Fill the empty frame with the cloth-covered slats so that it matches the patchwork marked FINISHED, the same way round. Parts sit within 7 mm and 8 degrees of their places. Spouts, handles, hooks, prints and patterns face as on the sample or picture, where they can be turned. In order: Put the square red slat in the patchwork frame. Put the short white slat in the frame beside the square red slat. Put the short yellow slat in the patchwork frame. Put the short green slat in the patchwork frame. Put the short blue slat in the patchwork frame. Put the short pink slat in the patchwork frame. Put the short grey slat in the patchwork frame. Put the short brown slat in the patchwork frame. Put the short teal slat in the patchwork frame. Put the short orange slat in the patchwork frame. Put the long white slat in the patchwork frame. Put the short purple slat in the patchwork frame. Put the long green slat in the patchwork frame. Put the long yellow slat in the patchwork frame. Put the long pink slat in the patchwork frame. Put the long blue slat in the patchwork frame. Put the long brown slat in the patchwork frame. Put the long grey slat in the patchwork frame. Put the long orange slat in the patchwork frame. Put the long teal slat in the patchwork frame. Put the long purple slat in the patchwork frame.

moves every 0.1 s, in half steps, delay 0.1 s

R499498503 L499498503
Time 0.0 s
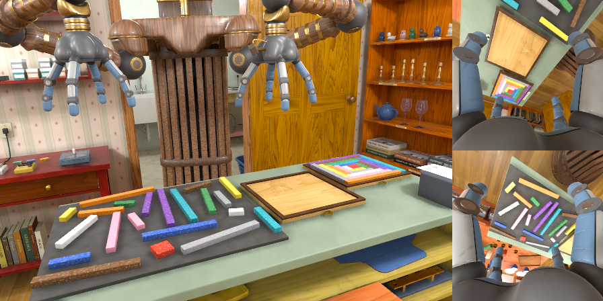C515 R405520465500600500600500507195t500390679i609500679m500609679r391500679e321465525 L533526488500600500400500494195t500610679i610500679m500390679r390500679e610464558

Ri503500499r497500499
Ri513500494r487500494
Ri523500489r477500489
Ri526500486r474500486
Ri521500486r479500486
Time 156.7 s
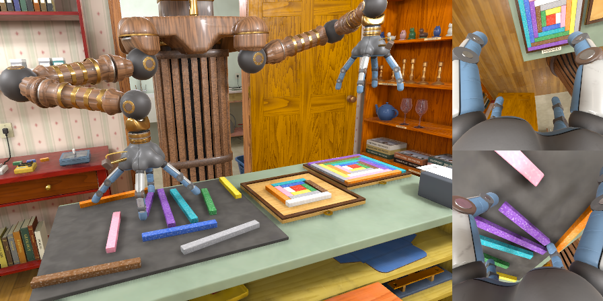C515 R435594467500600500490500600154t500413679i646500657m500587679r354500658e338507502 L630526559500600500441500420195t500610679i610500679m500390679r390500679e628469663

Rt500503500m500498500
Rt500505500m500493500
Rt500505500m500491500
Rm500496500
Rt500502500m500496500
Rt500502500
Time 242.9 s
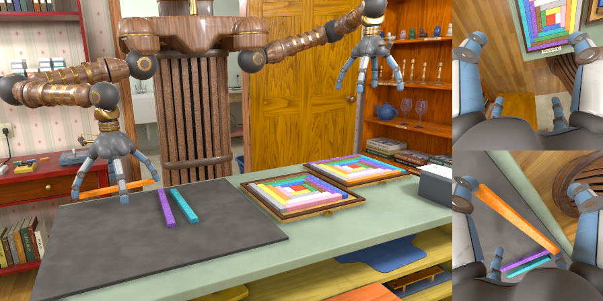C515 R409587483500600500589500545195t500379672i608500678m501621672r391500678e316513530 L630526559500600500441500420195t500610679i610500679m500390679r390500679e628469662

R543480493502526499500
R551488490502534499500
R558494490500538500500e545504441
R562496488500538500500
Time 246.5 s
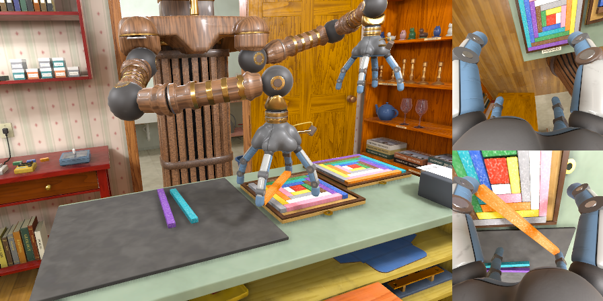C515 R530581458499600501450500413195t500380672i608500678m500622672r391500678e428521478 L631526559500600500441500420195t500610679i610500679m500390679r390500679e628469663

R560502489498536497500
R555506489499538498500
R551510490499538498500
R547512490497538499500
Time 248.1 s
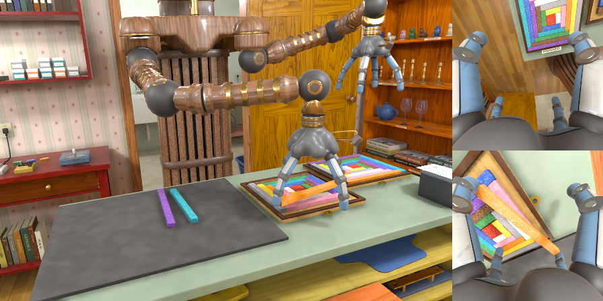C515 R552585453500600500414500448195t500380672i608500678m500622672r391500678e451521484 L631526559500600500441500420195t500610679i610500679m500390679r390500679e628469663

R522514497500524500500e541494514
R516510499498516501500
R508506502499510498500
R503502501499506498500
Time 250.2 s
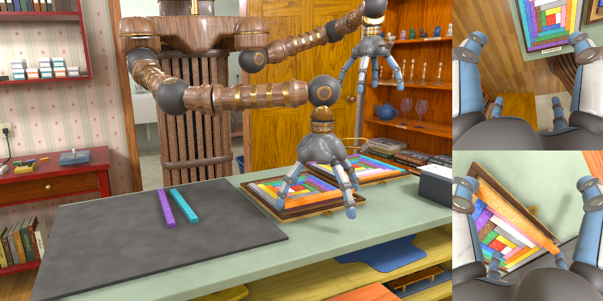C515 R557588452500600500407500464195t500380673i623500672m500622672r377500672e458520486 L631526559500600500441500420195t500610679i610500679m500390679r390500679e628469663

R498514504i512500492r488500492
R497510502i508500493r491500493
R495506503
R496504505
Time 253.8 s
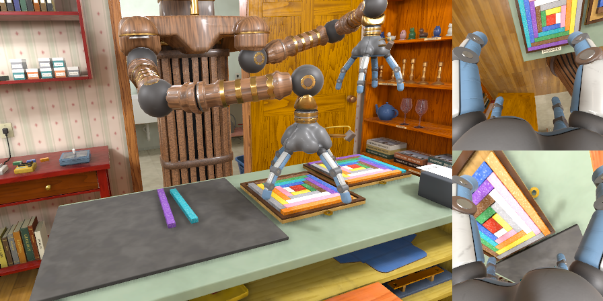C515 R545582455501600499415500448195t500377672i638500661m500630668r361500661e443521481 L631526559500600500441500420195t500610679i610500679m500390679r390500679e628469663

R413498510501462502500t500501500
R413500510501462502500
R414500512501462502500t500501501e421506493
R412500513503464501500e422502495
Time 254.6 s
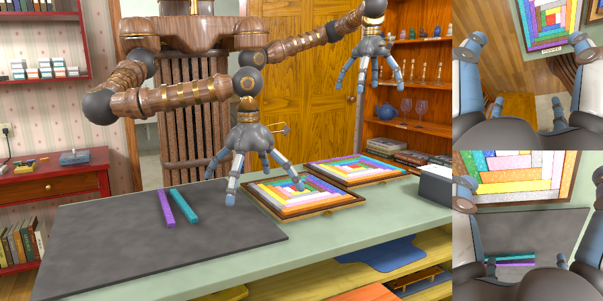C515 R509581459501600499457499410195t500378672i638500661m500630668r361500661e406524477 L631526559500600500441500420195t500610679i610500679m500390679r390500679e628469663

R413498510502464503500t500499499e425496510
R414502512501464502500t500499499e422496514
R413504510501464502500e425498517
R416506511503462501500t500501500e427502520
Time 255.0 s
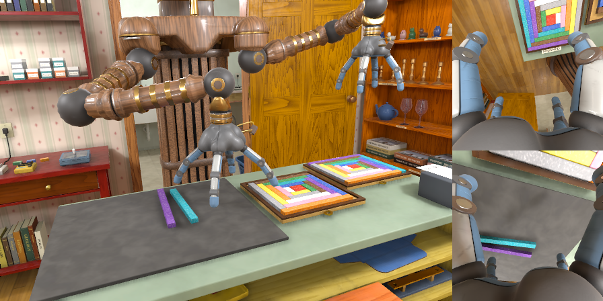C515 R490581461500600499484499401195t500376671i638500661m500630668r361500661e388524480 L631526559500600500441500420195t500610679i610500679m500390679r390500679e628469663

R420508510503462501500t500501500e431502523
R428514508501464502500e438502522
R435518508501466502500t500501501e445502522
R447518507501468502500e456502520
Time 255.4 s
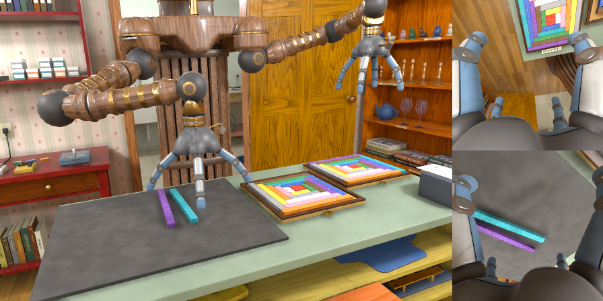C515 R473584463500600500513500401195t500377671i638500661m500630668r361500661e371525485 L630526559500600500441500420195t500610679i610500679m500390679r390500679e628469663

R457516507500470500500e468502517
R466516506500478500500t500499500
R473514503500484500500
R482508502500490500500
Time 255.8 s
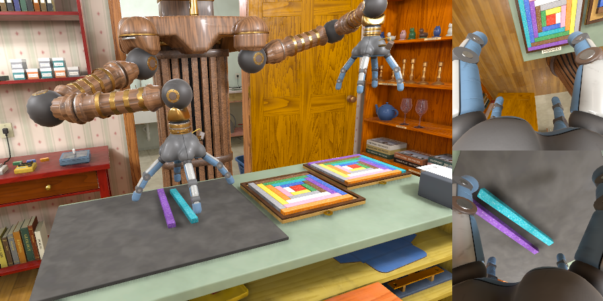C515 R464588465501600500535500406195t500378672i638500661m500630668r361500661e362525490 L631526559500600500441500420195t500610679i610500679m500390679r390500679e628469663

R489504502501496502500t500499499
Rt500499499
R498498501500500500500
R498498501
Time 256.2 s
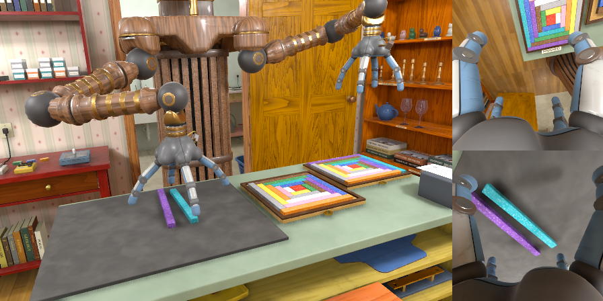C515 R461589465500600500540501408195t500376671i638500661m500630668r361500661e360526491 L631526559500600500441500420195t500610679i610500679m500390679r390500679e628469663

Rt500501500
Rt500498498i501500499m500502498r499500499
Rt500494494i501500500m500505496r500501500
Rt500491492i499500500m500507495r500501500
Rt500489490i499500500m500506496r501500500
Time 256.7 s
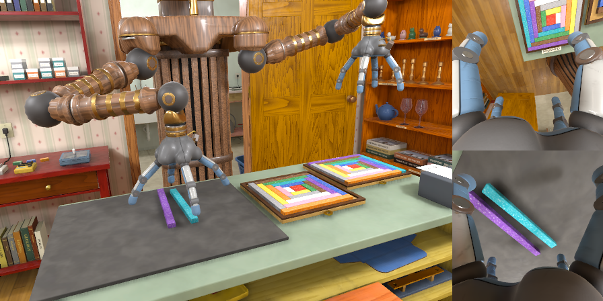C515 R461589465500600500540500408195t500374669i639500661m500631666r362500661e360526491 L631526559500600500441500420195t500610679i610500679m500390679r390500679e628469663

Rt500493493m500504497r500499500
hold
Ri502500499r499500499
hold
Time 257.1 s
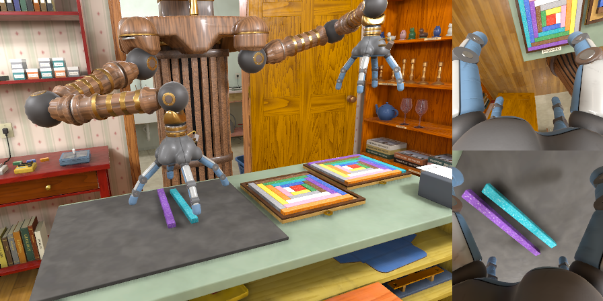C515 R461589465500600500540500408195t500363658i637500662m500638662r363500662e360526491 L631526559500600500441500420195t500610679i610500679m500390679r390500679e628469663

hold
R496506501t500503503i496500502m500497502r503500502
R496516501t500505505i494500503m500494503r506500503
R498520501i494500503
R498520501t500503503i494500503m500495502r505500502
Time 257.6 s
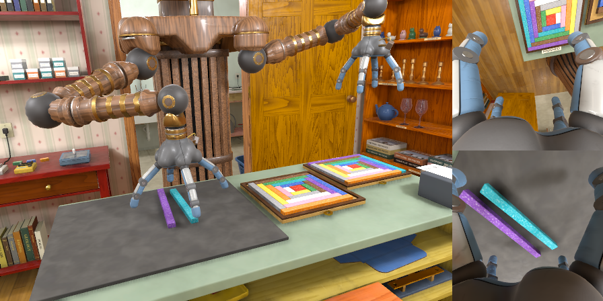C515 R461592465500600500540500408195t500367662i634500664m500634664r367500664e360527491 L631526559500600500441500420195t500610679i610500679m500390679r390500679e628469663

R498518501t500502502m500496502r503500502
R497514502t500503503
R497508502t500505503i492500504m500492504r509500505
R498504501t500502501i499500500m500499500r501500500
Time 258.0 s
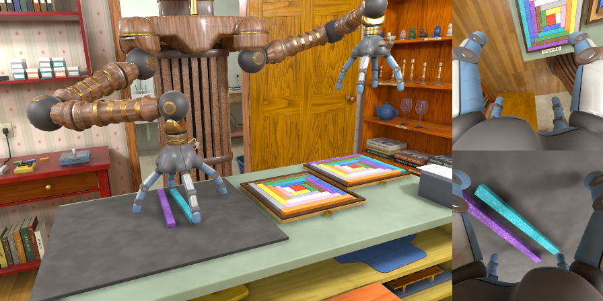C515 R461595465500600500540500408195t500370666i629500666m500629666r371500667e360529492 L631526559500600500441500420195t500610679i610500679m500390679r390500679e628469663

hold
Rt500499500m500503499
hold
Ri501500500
Rt500503502i497500502m500497502r503500502
Rt500508506i491500507m500491506r508500507
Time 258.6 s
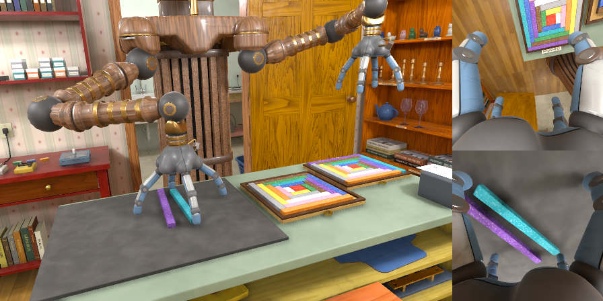C515 R461596465500600500540500408195t500372666i628500666m500629667r372500667e360529492 L631526559500600500441500420195t500610679i610500679m500390679r390500679e628469663

Rt500512509i488500509m500487509r512500509
Rt500511507i490500507m500488508r512500508
Rt500499499i500500499m500498501r502500501
Rt500501499i498500500m500494502r503500500
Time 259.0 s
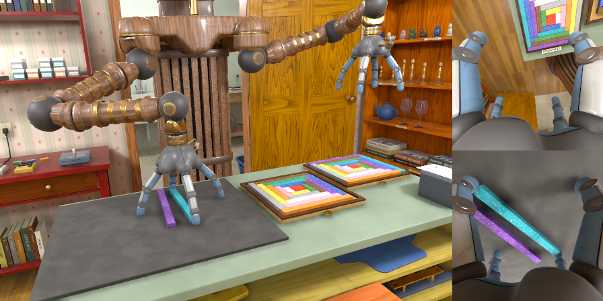C515 R461595465500600500540500408195t500379673i618500674m500622672r382500674e360529492 L631526559500600500441500420195t500610679i610500679m500390679r390500679e628469663

Rt500504501i496500501m500491503r504500501
Rt500505502m500492503r504500501
Rt500507503i495500502m500491504r505500502
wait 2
Ri498500501r503500502
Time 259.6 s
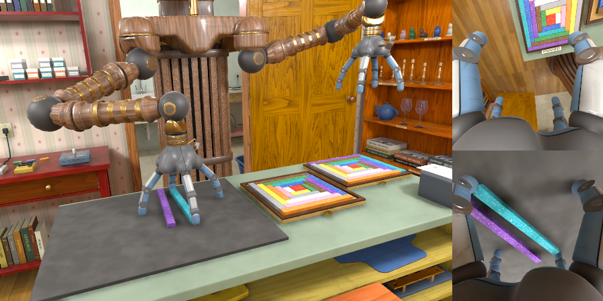C515 R461595465500600500540500408195t500379672i615500675m500621672r385500675e360529492 L631526559500600500441500420195t500610679i610500679m500390679r390500679e628469663

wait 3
R496494501
R497484502
R498474501i497500502m501491504r505500502e498480494
R499466503e503476491
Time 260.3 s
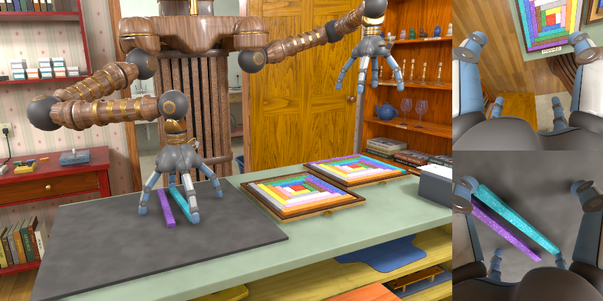C515 R461594465500600500540500408195t500379672i613500675m500621672r387500676e360529492 L631526559500600500441500420195t500610679i610500679m500390679r390500679e628469663

R509458503
R523454506
R543462510
R559474513
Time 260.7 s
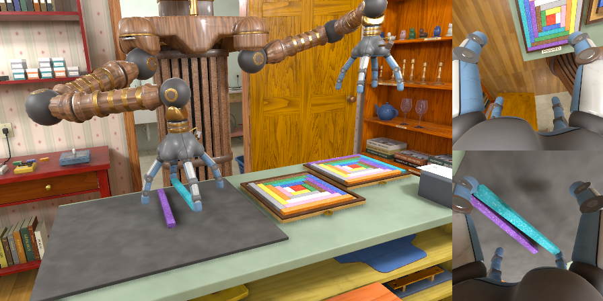C515 R464585465500600500540500408195t500379672i611500677m501621672r390500678e363524489 L631526559500600500441500420195t500610679i610500679m500390679r390500679e628469663

R576484516e574490467
R588490520e586492466
R597496522499502498500e592496469
R599498522
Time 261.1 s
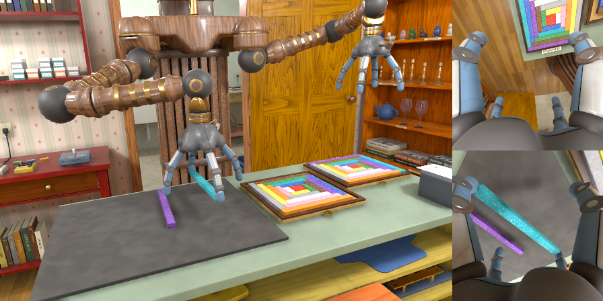C515 R480582469500600500539501408195t500379672i611500677m501621672r390500678e378522482 L631526559500600500441500420195t500610679i610500679m500390679r390500679e628469663

R599498522
R599498522e600498483
R599498522t501506503m499491504e600496488
R598498521499502498500e601494492
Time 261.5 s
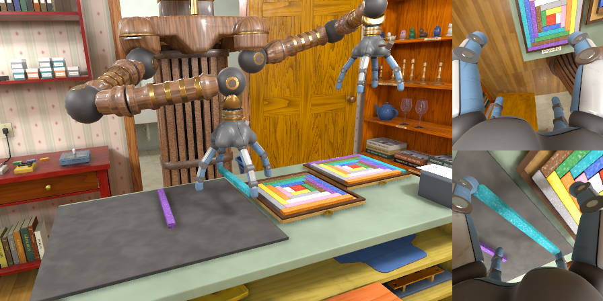C515 R503582473500600501538501408195t500379672i611500677m501621672r390500678e399521477 L631526559500600500441500420195t500610679i610500679m500390679r390500679e628469663

R597500522e601492497
R599498522
R599496522
R597498522
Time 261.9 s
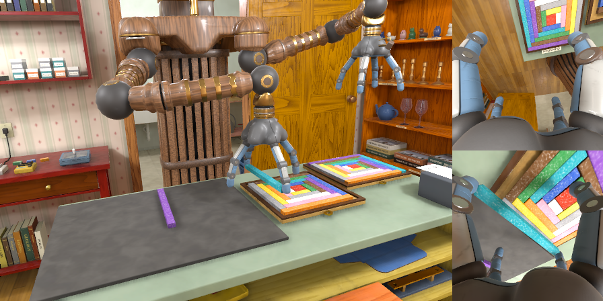C515 R525582478499600501537501407195t500379672i611500677m500621672r390500678e421520477 L631526559500600500441500420195t500610679i610500679m500390679r390500679e628469663

R597500522499502498500e602492518
R598502521e602486523
R596502520e598490528
R591506521e592494532
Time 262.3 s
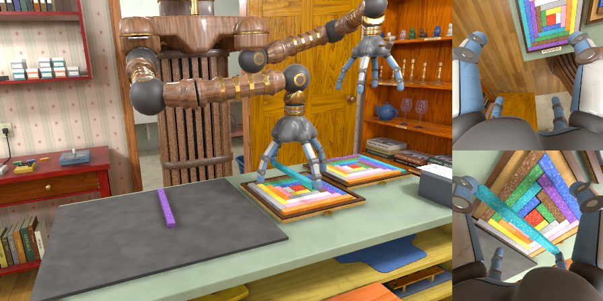C515 R548582482499600501537501407195t500379672i611500677m500621672r390500678e444518481 L631526559500600500441500420195t500610679i610500679m500390679r390500679e628469663

R582510517e586496534
R572514514498502497500e574502535
R559516513e564500531
R546516510e555500528
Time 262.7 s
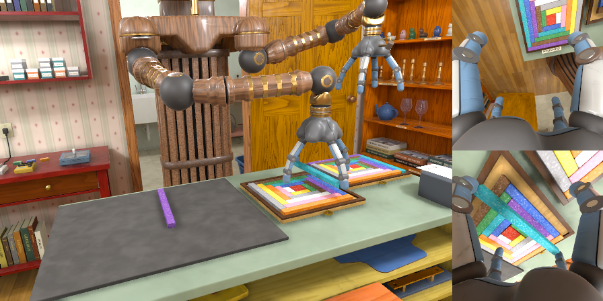C515 R567584486499600501536501407195t500379672i611500677m500621672r390500678e462517488 L631526559500600500441500420195t500610679i610500679m500390679r390500679e628469663

R533512506
R525510505
R515506504499500498500t501507503m500492504
R507504503
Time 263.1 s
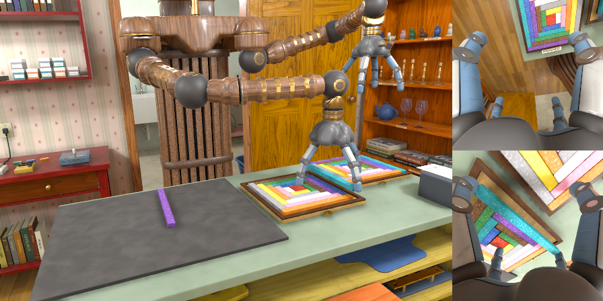C515 R576588488500600500536500407195t500379672i611500677m500621672r390500678e471517493 L631526559500600500441500420195t500610679i610500679m500390679r390500679e628469663

R502500503
hold
hold
hold
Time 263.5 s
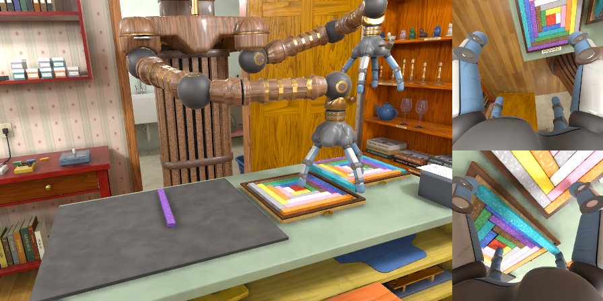C515 R577588488500600500536500407195t500380672i611500677m500622672r390500678e472517494 L631526559500600500441500420195t500610679i610500679m500390679r390500679e628469663

hold
Ri505500498r495500498
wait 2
Ri505500498r495500498
hold
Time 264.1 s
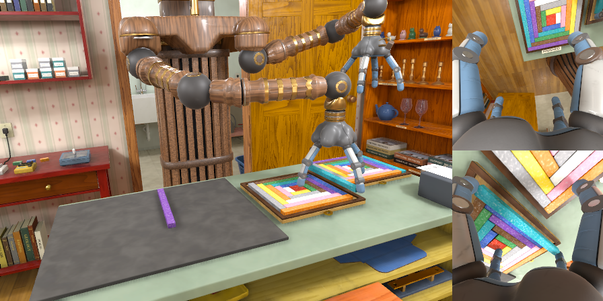C515 R577588488500600500536500407195t500380672i616500675m500622672r386500676e472517494 L631526559500600500441500420195t500610679i610500679m500390679r390500679e628469663

Ri505500498r495500498
Ri505500498r495500498
Ri504500498
Ri504500498r496500498
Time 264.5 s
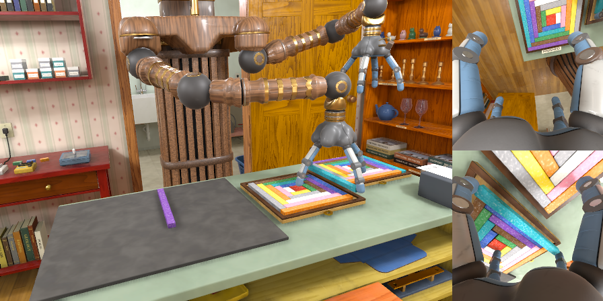C515 R577588488500600500536500407195t500380672i622500672m500622672r379500673e472517494 L631526559500600500441500420195t500610679i610500679m500390679r390500679e628469663

hold
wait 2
R497504502i512500492r487500492
R498512504
R498514504i511500492r488500492
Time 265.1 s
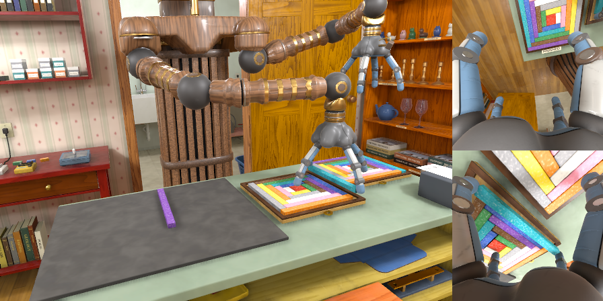C515 R577589488500600500536500407195t500380672i631500668m500622672r370500668e472517494 L631526559500600500441500420195t500610679i610500679m500390679r390500679e628469663

R497510502i507500495r492500494
R496506501
R493504500
R493502500
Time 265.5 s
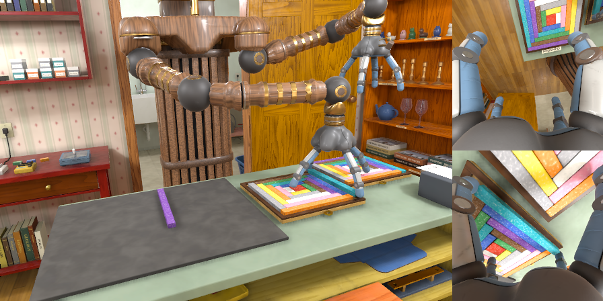C515 R577592489500600500536500407195t500380672i639500661m500622672r361500661e472519494 L631526559500600500441500420195t500610679i610500679m500390679r390500679e628469663

R493500500
R494500502
R496502501
R497502502
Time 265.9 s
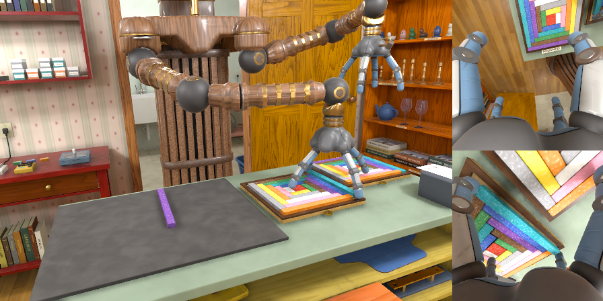C515 R576593488500600500536500407195t500380673i640500661m500622672r360500661e471520494 L631526559500600500441500420195t500610679i610500679m500390679r390500679e628469663

R497502502
hold
hold
hold
Rt500494496m500511493
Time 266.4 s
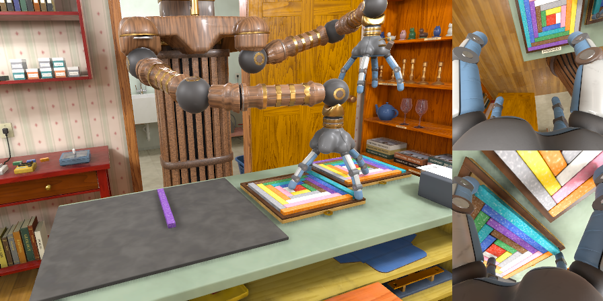C515 R576593488500600500536500407195t500380673i640500661m500622672r360500661e471520494 L631526559500600500441500420195t500610679i610500679m500390679r390500679e628469663

Rt500492495
Rt500491494m500512492
Rt500498499m500504497
Rt500502502m500499501
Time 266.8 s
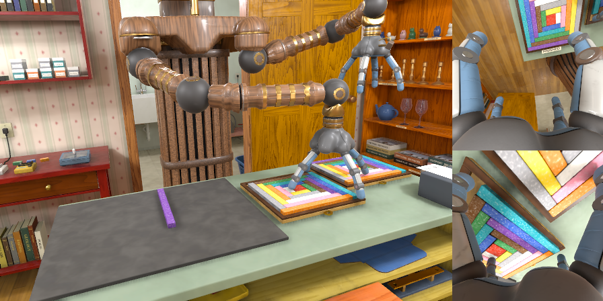C515 R576593488500600500536500407195t500372668i640500661m500632666r360500661e471520494 L631526559500600500441500420195t500610679i610500679m500390679r390500679e628469663

Rt500504503m500496503
Rt500503502
Rm500498502
Rt500502501
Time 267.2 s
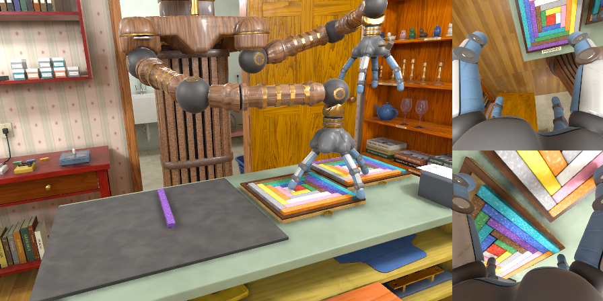C515 R576593488500600500536500407195t500375670i640500661m500630667r360500661e471520494 L631526559500600500441500420195t500610679i610500679m500390679r390500679e628469663

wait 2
R498490501
R498482501
R497472502
R497466502
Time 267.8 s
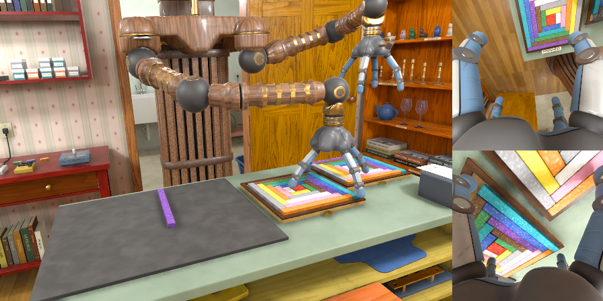C515 R576592488500600500536500407195t500377671i640500661m500630668r360500661e471519494 L631526559500600500441500420195t500610679i610500679m500390679r390500679e628469663

R497464502
R497470499e510476501
R497476499e508482502
R497482502
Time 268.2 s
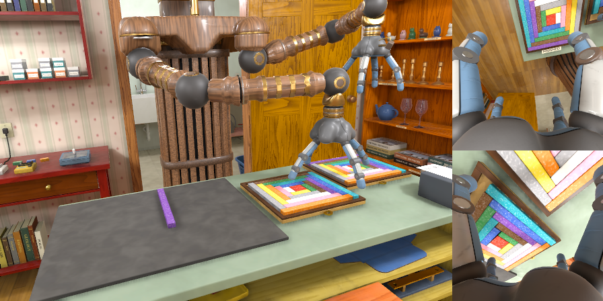C515 R576585488500600500536500407195t500377671i640500661m500630668r360500661e471516493 L631526559500600500441500420195t500610679i610500679m500390679r390500679e628469663

R497490502
hold
hold
hold
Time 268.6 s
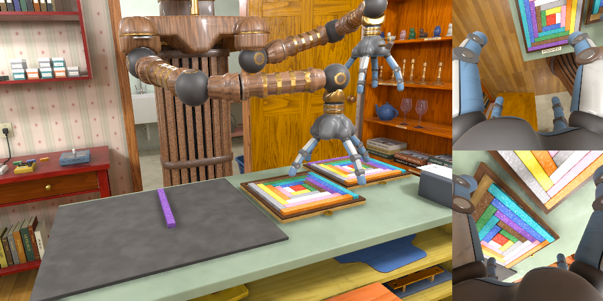C515 R576583488500600500536500407195t500377671i640500661m500630668r360500661e471515492 L631526559500600500441500420195t500610679i610500679m500390679r390500679e628469663

Rt500501501i501500499m500499501
Rt500505503i502500499m500494504r498500499
Rt500507505i504500498m500487508
Rt500511506i504500498m500483509r499500500
Rt500510505i504500498m500486507r499500500
Rr499500500
